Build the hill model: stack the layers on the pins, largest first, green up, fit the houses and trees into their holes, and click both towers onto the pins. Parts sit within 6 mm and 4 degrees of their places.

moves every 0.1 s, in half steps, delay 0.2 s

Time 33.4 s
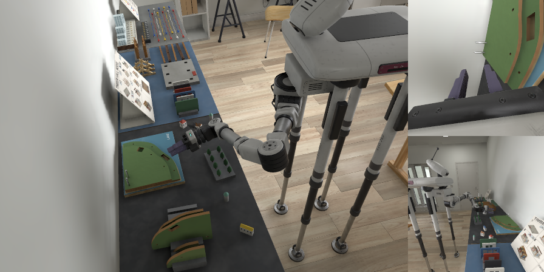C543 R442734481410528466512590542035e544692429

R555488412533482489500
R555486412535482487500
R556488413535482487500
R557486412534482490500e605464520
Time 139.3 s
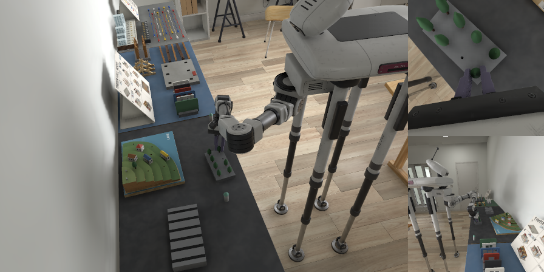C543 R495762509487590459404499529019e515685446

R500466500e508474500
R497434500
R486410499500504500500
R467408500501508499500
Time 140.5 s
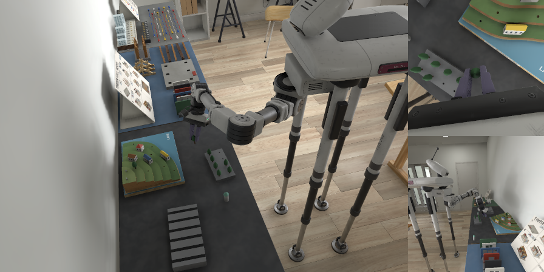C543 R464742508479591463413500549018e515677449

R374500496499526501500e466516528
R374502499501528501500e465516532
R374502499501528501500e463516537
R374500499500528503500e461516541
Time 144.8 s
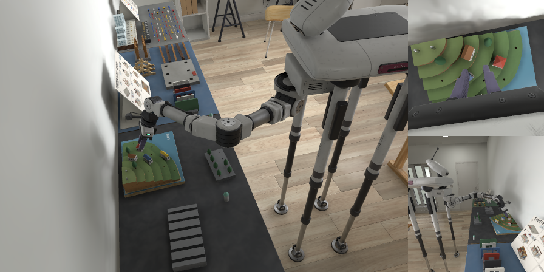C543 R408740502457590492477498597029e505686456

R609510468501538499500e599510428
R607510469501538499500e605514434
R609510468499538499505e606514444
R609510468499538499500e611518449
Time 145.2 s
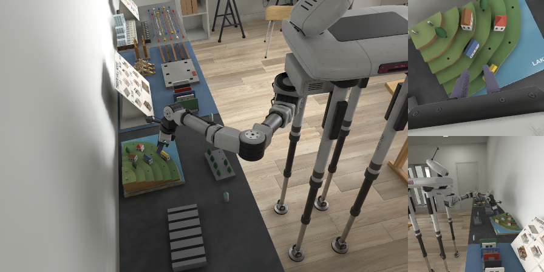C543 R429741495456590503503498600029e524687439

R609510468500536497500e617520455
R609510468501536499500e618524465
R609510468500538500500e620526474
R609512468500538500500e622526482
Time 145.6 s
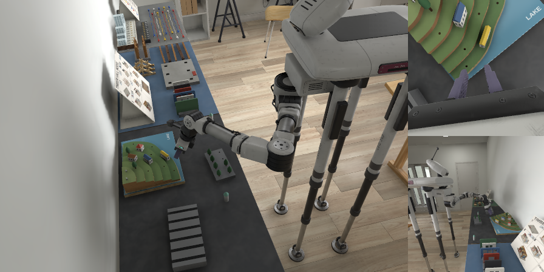C543 R451743488459590513528499596034e546691429

R609510468500538497500
R610510466500538497500
R607510469500536500500
R602512469500534500500e614528515
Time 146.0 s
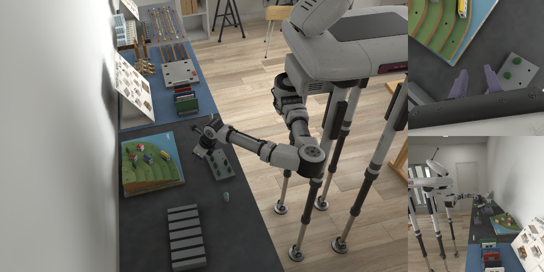C543 R473745481464590522552500586034e571696424

R583516475501530499500
R560522483500522497500
R536522492500512497500
R514514495500506500500
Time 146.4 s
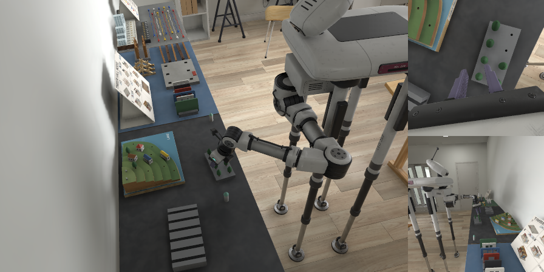C543 R492748476469590530569500572034e593702427

R503504497500502500500
hold
hold
hold
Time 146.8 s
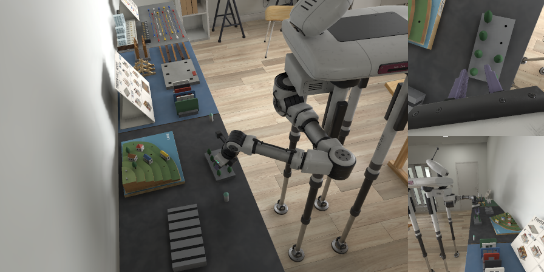C543 R495750475471590531572500569034e598705428

R495526494
R491550490499502501500
R492560491e499528501
R493548495e496520501
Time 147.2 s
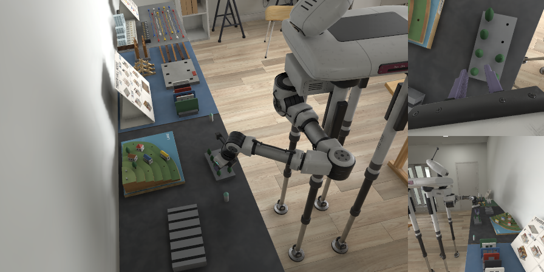C543 R494753474471591531572500569034e598705428

R499528499500502500500e496512501
Re503506500
hold
R500500500500498500466
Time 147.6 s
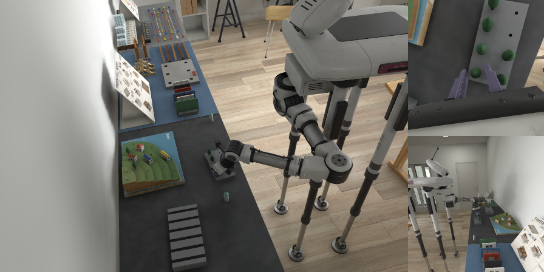C543 R493762473471590531573500568034e597710428

hold
R500500500500500500500
hold
hold
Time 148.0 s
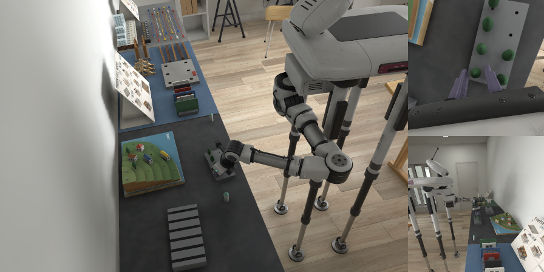C543 R493762473471590531573500569026e597710429

hold
R499496499
R499472499
R492446500500498500500
R463442501500490500500e464464487
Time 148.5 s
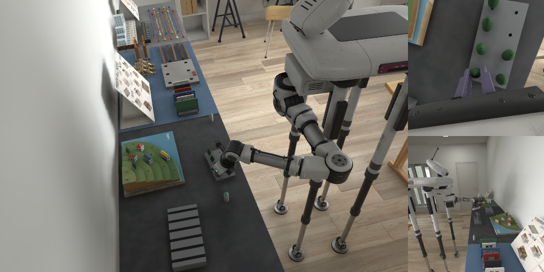C543 R493761473471590531573500568018e597710429

R429454503500480500500e429462481
R402470506500474500500e403466480
R394480505500470500500e396476484
R391484505501468501500e396478493
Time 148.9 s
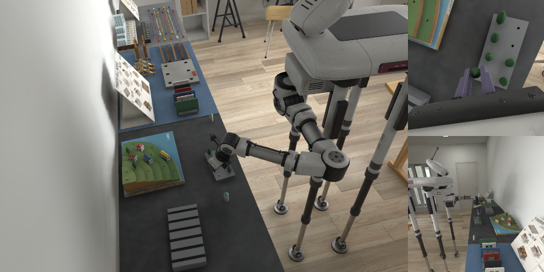C543 R486751473469590529568500573018e590704426

R392486504501468501500e397480500
R392486504499470501500e401476504
R392486504499470501500e399476511
R391484505499468501500e397476518
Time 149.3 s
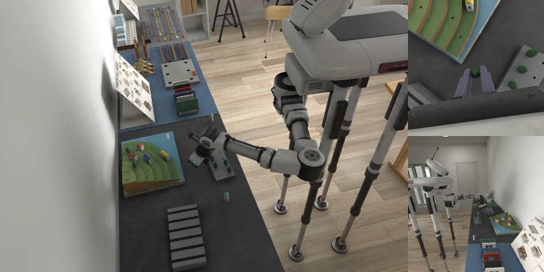C543 R464747474464590523551499586018e569699424

R391486503499468501500e400478524
R391486503499468501500e404484529
R394486503500470500500e407484534
R394486503499470501500e409480540
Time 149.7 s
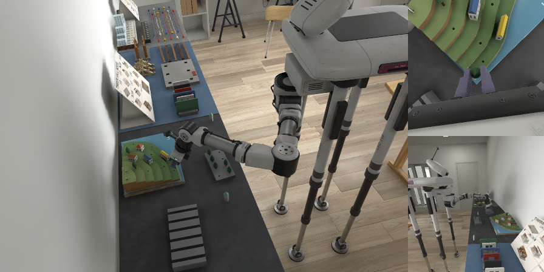C543 R442744476460591514532500595018e548694428

R401490502499470501500e415486543
R421506502499476501500e433498537
R446522501499484501500e454508526
R473526497499492501500
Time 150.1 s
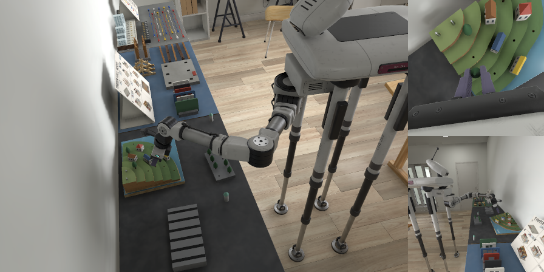C543 R421741477458591505512499599018e529691436

R490518498
R499510499
hold
hold
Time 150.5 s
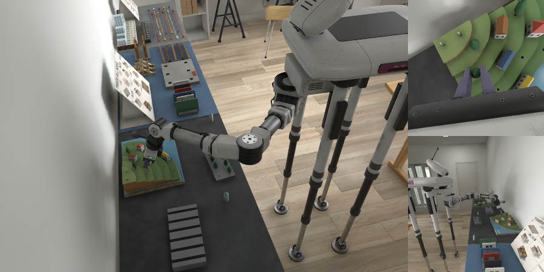C543 R414745477457590502504500600018e522692439

hold
R501504499501500499500
R501506499
R501510499
R500512500
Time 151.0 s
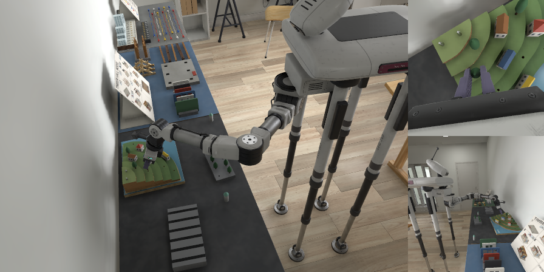C543 R414746477458591502504499600018e522693439

R500514500
R500514500
R500514500
R500514500
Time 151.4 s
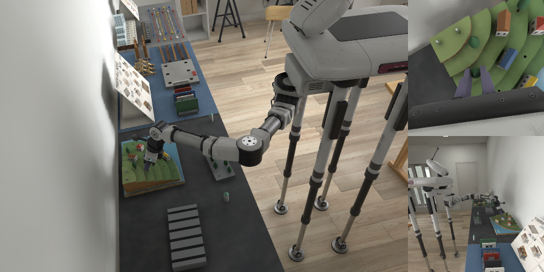C543 R414749477458591502504499600018e522694439

R500510500
hold
hold
R500504500501500499511
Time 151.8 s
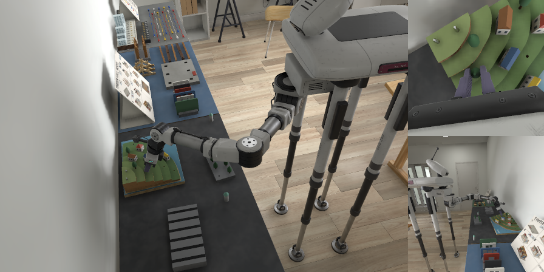C543 R414751477457590502504499600018e522696439

hold
hold
hold
hold
hold
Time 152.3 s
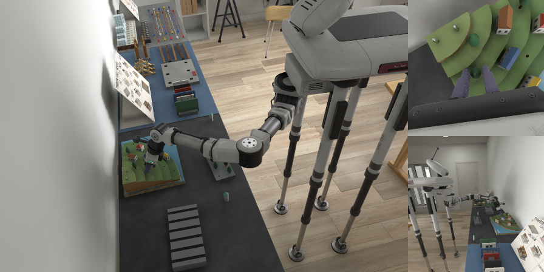C543 R414751477458591503504499600029e522696439

R503482500
R504450499e501466501
R524438502500508500505e523462490
R559454505500522500500
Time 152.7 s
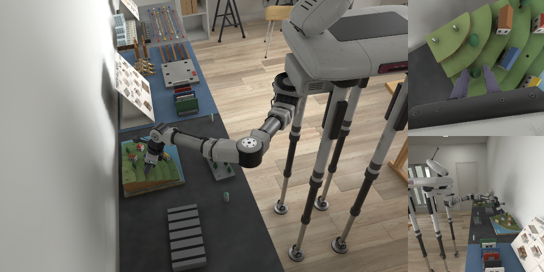C543 R414750477458591503504499600029e522696439

R587484506500534500500
R600500508500540500500
R603508511500542500500e587518461
R603510511500542500500e586516467
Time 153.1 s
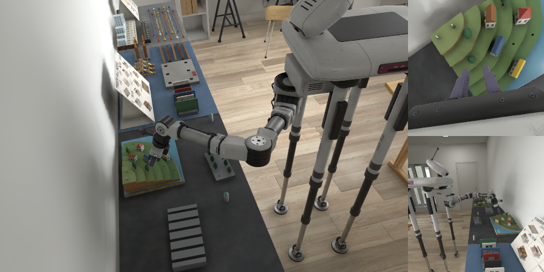C543 R424741477458591508517499599029e531692434

R604510510500542500500e586518472
R604512510500542500500e583524478
R604512510501542499500e584524482
R604510510501542499500
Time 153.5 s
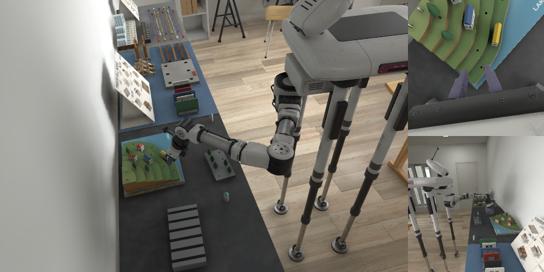C543 R445743479461590519544500590034e549695427

R607510510501542499500
R607508510500542500500e585524495
R604510510500542500500e584524499
R600512508500540500500e578522505
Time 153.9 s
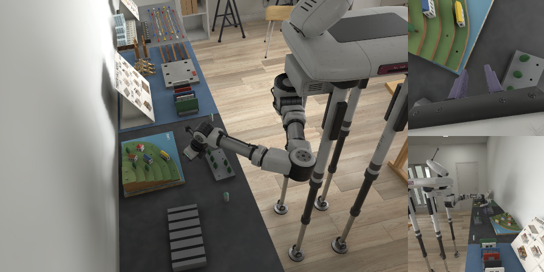C543 R466745481468590529568500574034e566700424

R583516508501534499500
R562524505500524497500
R535524503501514499500
R517514501500508500500
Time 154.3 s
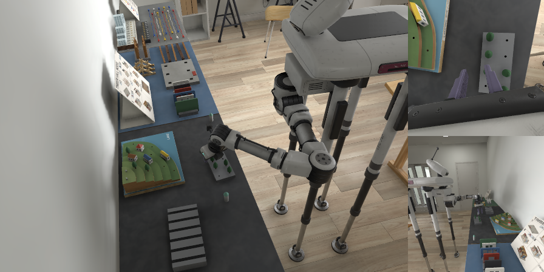C543 R486747483476590536585501553034e582705425

hold
hold
hold
R496526504
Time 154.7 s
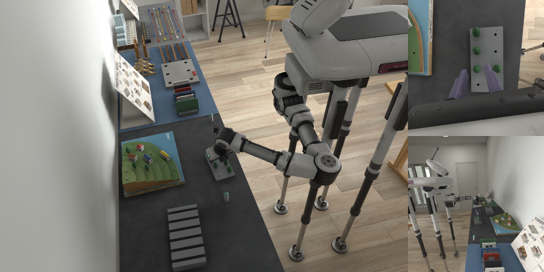C543 R490750483479590538588501547034e586708426

R493552507500498497500
R495560507e493524501
R497550503e499518501
R499528501e503510500
